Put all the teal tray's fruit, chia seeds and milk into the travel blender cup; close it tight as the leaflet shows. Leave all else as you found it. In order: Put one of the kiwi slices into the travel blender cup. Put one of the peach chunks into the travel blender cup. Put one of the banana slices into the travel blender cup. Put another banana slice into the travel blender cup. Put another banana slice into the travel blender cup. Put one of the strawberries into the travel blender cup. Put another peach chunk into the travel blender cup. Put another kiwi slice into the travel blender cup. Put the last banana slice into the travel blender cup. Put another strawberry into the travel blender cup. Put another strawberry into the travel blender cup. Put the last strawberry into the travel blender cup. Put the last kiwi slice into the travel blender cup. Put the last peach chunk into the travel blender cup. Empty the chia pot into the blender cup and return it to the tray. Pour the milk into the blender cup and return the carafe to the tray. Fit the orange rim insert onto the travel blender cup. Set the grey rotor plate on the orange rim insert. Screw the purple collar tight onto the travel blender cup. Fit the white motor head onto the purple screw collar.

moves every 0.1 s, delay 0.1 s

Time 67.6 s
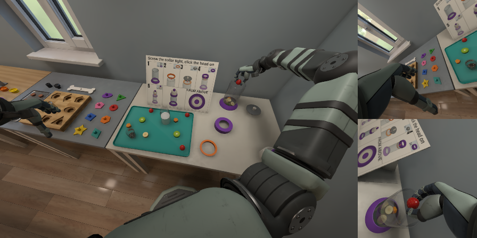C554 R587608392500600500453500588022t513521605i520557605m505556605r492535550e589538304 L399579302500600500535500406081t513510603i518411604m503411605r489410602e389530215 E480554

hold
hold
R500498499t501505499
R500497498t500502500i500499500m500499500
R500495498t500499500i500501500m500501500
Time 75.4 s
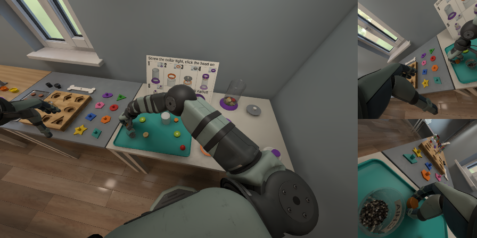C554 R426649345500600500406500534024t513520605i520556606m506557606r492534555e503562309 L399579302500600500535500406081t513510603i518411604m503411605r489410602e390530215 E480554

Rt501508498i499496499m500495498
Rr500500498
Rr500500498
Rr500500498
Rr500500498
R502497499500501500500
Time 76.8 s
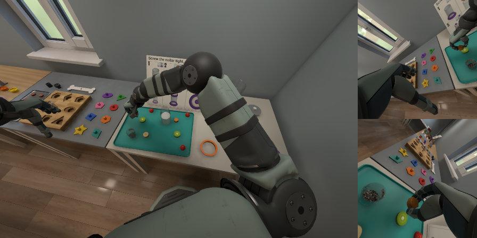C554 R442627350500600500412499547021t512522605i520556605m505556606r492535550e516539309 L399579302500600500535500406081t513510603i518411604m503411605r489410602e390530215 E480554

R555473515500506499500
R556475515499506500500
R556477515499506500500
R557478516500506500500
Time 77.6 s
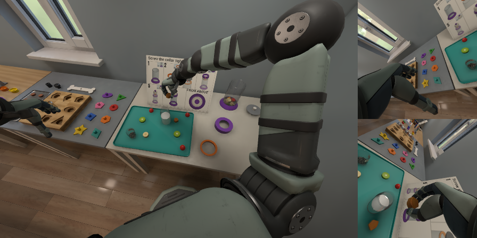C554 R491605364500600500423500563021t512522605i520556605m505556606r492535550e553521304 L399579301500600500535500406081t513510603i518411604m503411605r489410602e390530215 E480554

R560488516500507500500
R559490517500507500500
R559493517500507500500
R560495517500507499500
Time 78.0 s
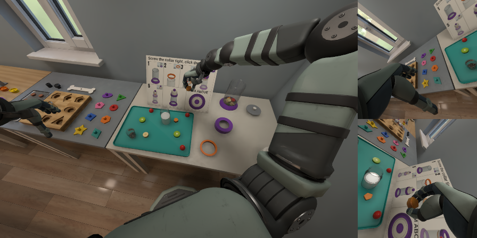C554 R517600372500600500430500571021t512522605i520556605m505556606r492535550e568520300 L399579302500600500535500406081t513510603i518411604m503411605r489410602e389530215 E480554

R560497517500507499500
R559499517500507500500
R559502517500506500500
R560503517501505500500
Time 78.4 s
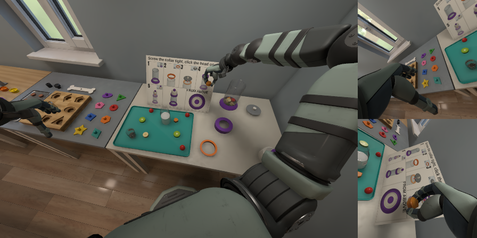C554 R544599380500600500438500578021t512522605i520556605m505556606r492535550e578523298 L399579302500600500535500406081t513510603i518411604m503411605r489410602e389530215 E480554

R560504516501505500500
R559505516500505500500
R556508515500506499500
R549510513500507499500
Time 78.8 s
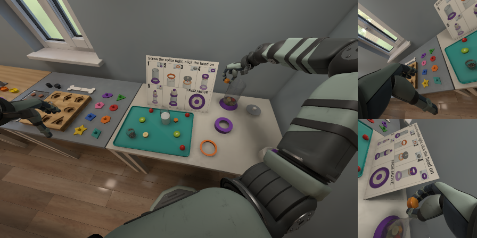C554 R570601388499600500444500583021t512522605i520556605m505556606r492535550e586531300 L399579302500600500535500406081t513510603i518411604m503411605r489410602e389530215 E480554

R535512509500507500500
R521512505500506500500
R509507502501504500500t500506498m501496498
hold
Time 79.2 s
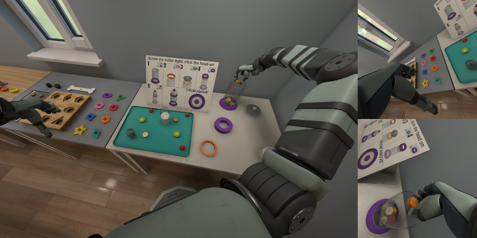C554 R587607392500600499453501588021t512522605i520556605m505556606r492535550e589538303 L399579302500600500535500406081t513510603i518411604m503411605r489410602e389530215 E480554

hold
R498498498500500499500
hold
hold
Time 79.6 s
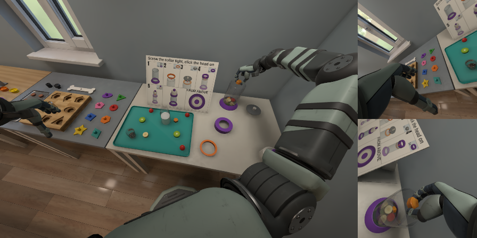C554 R587608392500600500454500589021t512522604i520555605m506555605r492535550e590538303 L399579302500600500535500406081t513510603i518411604m503411605r489410602e389530215 E480554

R500499499
hold
R500498499t500503500i500499500m500498500
R500497499t501500500i500499500m500499500
R499496499t500499500i500501500m500501500
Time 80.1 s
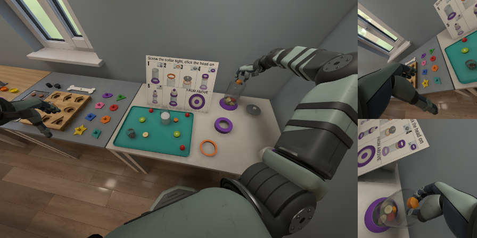C554 R587607393500600500454500589022t512521604i520556605m506556605r492535550e590538303 L399579302500600500535500406081t513510603i518411604m503411605r489410602e389530215 E480554

R499496498
R500495498t500499500i500502500m500502500
R500494498i500502500
R494491496500498500500t500495500i500505500m500505500
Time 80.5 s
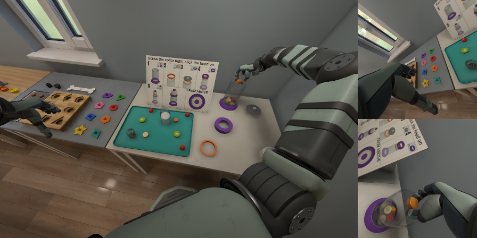C554 R587606393500600500454500589025t512520604i520557605m506557605r492535550e589538303 L399579302500600500535500406081t513510603i518411604m503411605r489410602e389530215 E480554

R483487490500495500500t500492500i500509500m500509500r500499503
R469485483500494500500t500489500i500511500m500511500r500499504
R456485476500495500500t500491500i500510500m500510500r500499504e495477483
R448488471500496500500r500500503
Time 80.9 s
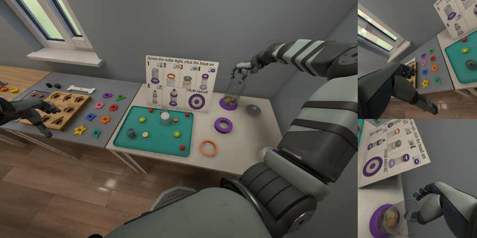C554 R577601387500600500448500585043t512511605i520567606m506567606r492534553e588532299 L399579302500600500535500406081t513510603i518411604m503411605r489410602e389530215 E480554

R445492470500496500500
R444494470500496500500t501499500
R444495471500495500500
R444497473500495501500
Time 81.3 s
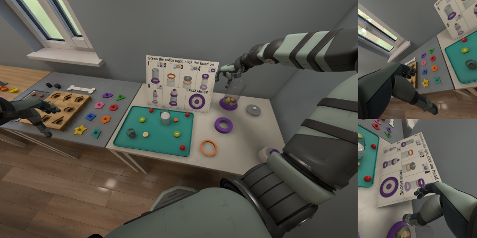C554 R553597375501600500443500582051t512507605i520571606m506571605r492534555e584522292 L399579302500600500535500406081t513510603i518411604m503411605r489410602e389530215 E480554

R442500474500494501500
R443502477500494500500
R442504479499495500500
R441507482499495500500
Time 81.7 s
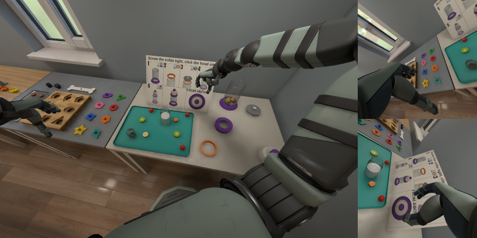C554 R527598365501600500436500577051t513507605i520571606m506571605r492534555e575516291 L399579302500600500535500406081t513510603i518411604m503411605r489410602e389530215 E480554

R440509485500494501500e469500516
R441511488500494501500e466504518
R441513491500494500500e460506518
R441515493500495500500
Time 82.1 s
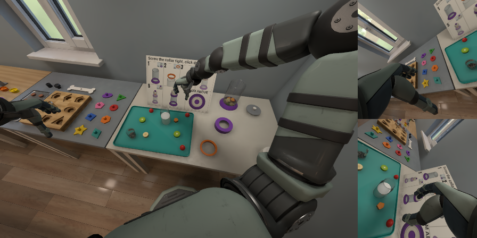C554 R501602359500600500429501571051t513507605i520571606m506571605r492534555e561515296 L399579302500600500535500406081t513510603i518411604m503411605r489410602e389530215 E480554

R442517495500495501500
R442520497500495501500
R443521499501496501500
R444523498501496501500
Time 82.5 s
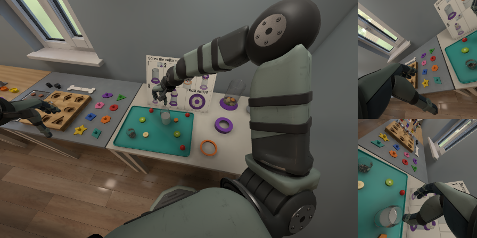C554 R474611357500600500424501565051t513507605i520571606m506571605r492534555e541520303 L399579302500600500535500406081t513510603i518411604m503411605r489410602e390530215 E480554

R445527498500495500500
R451531499500494500500
R458536499501494501500
R471535499501494501500
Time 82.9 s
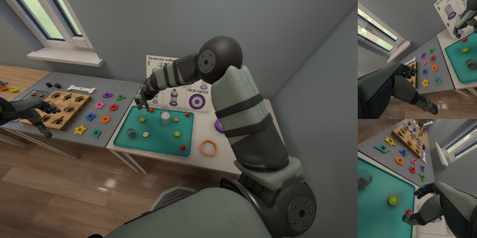C554 R451624357501600500419501559051t513507605i520571606m506571605r492534555e522534308 L399579301500600500535500406081t513510603i518411604m503411605r489410602e390530215 E480554

R485531499500495501500
R496520500500497501500
hold
R502500499501500500500
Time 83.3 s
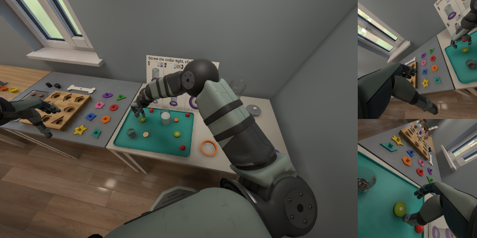C554 R444636356500600499416500554051t513507605i520571606m506571605r492534555e514546311 L399579301500600500535500406081t513510603i518411604m503411605r489410602e390530215 E480554

hold
hold
R502515500
R502529499t500502500i500499500m499498500
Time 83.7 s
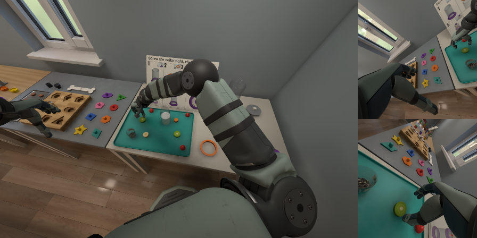C554 R444636357500600500416500554051t513507605i520571606m506571605r492534555e514546311 L399579301500600500535500406081t513510603i518411604m503411605r489410602e390530215 E480554

R501530499t500504500
R501523499t500506500i500497500m500497500r500500498
R501513499t500501500i500500499m500499500r500500501
Ri500499500r500500501
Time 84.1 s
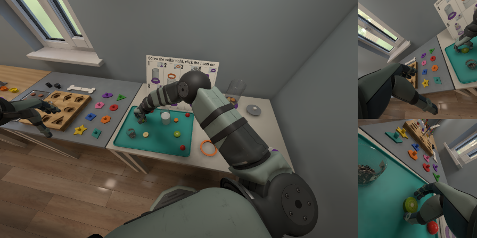C554 R444649356500600500416500554045t513511605i520569605m505569605r492534554e512554313 L399579301500600500535500406081t513510603i518411604m503411605r489410602e390530214 E480554

hold
Rt500501500i500498500m500498500
Rt500505500i500495500m500495500
Rt500509500i500492500m500495500
Rt500504500i500495500m500495500
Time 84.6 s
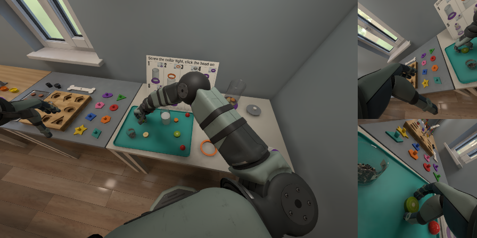C554 R444649356500600500416500554043t513511605i520568605m505567605r492534556e511555313 L399579301500600500535500406081t513510603i518411604m503411605r489410602e390530215 E480554

Rt500504500i500495500m500495500
Rt500500499i500499500m500499500
Rt500505499i500498500m500498499r500500499
Rt500506499r500500497
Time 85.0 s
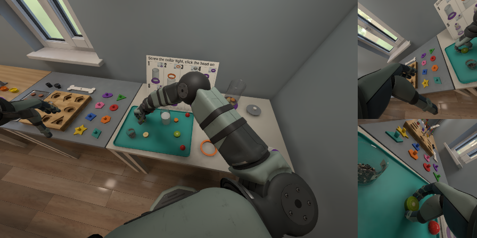C554 R444649356500600500416500554035t513515605i520563605m505562606r492534556e511555313 L399579301500600500535500406081t513510603i518411604m503411605r489410602e390530215 E480554

Rt500507499i500497499m500498499
hold
Rm500497500r500500498
Rr500500498
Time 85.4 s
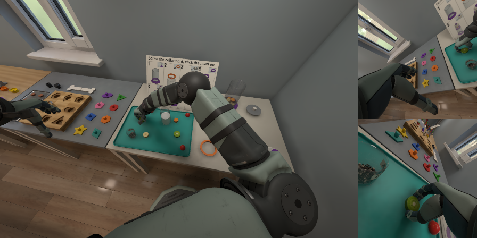C554 R444649356500600500416500554033t512517604i520562605m505562605r492534553e511555313 L399579301500600500535500406081t513510603i518411604m503411605r489410602e390530215 E480554

Rt501505500r500500498
R502497499
R502488499500501500500
R503477500500502500500m500498499r500501499
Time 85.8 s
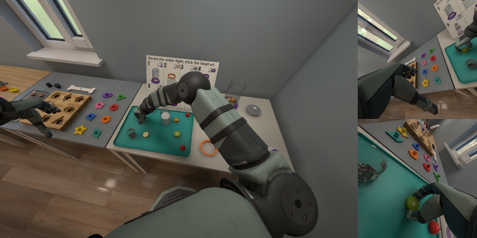C554 R444649356500600500416500554033t513517604i520562605m505562606r492534551e512555313 L399579301500600500535500406081t513510603i518411604m503411605r489410602e390530215 E480554

R508463501500503500500
R514451502500505500500
R525447505500506500500
R535450508500506500500
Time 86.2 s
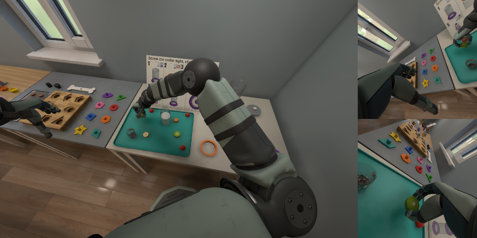C554 R447634357500600500419500558033t513517605i520562605m505562605r492535550e516543310 L399579301500600500535500406081t513510603i518411604m503411605r489410602e390530215 E480554

R544457511500506500500e537469495
R550464512499506500500
R553471513499505500500
R557475514500505500500
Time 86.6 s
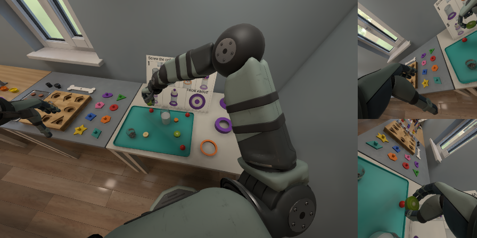C554 R465614362500600500425500566033t513517605i520562605m505562605r492535550e531528308 L399579302500600500535500406081t513510603i518411604m503411605r489410602e390530215 E480554

R558480513500505500500
R558483513500504500500
R560485515500505500500
R560487515500505499500
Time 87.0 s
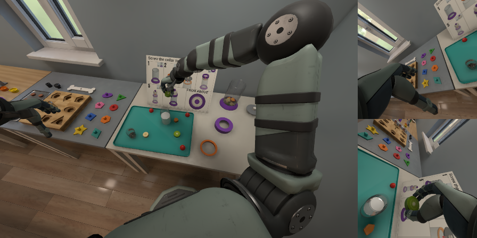C554 R490605368499600500430500571033t513517605i520562605m505562605r492535550e549521304 L399579301500600500535500406081t513510603i518411604m503411605r489410602e390530215 E480554

R560489515500505499500
R561490514500505500500
R561493514500505500500
R560495515500505500500
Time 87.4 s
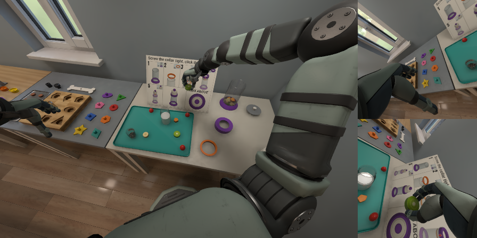C554 R517600375500600500435500576033t513517605i520562605m505562605r492535550e565519300 L399579302500600500535500406081t513510603i518411604m503411605r489410602e390530215 E480554

R560497515500505500500
R561499515500505500500
R561501515500505499500
R560503514500504499500
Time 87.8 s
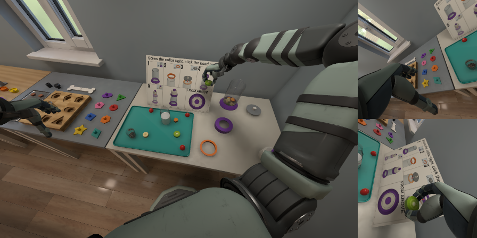C554 R544599382499600500441500581033t513517605i520562605m505562605r492535550e577523299 L399579302500600500535500406081t513510603i518411604m503411605r489410602e389530215 E480554

R559505514500504500500
R560506514501504500500
R555508513501504500500
R550510512500505500500
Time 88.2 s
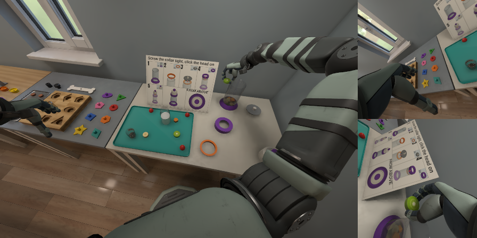C554 R570601388500600500446500584033t513517605i520562605m505562605r492535550e585530300 L399579302500600500535500406081t513510603i518411604m503411605r489410602e389530215 E480554

R536512508500505499500
R521512504500505499500
R509507502
hold
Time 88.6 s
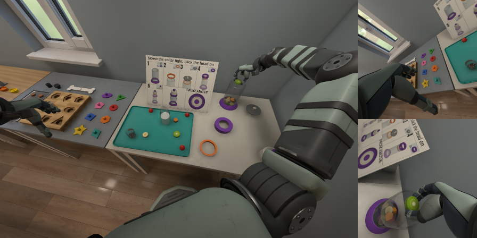C554 R587607392500600499453500588033t513517605i520562605m505562605r492535550e589538303 L399579302500600500535500406081t513510603i518411604m503411605r489410602e389530215 E480554

R499499498
hold
Rt500504499
R499498499t500501500i500499500m500499500
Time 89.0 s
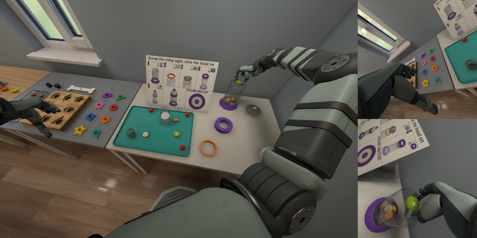C554 R588608393500600500453500588033t513517605i520562605m505562605r492535550e589539304 L399579302500600500535500406081t513510603i518411604m503411605r489410602e389530215 E480554

R499496499t500499500i500501500m500501500
R499495499
R500495498t500499500i500501500m500501500
R500495498t500499500i500501500m500501500
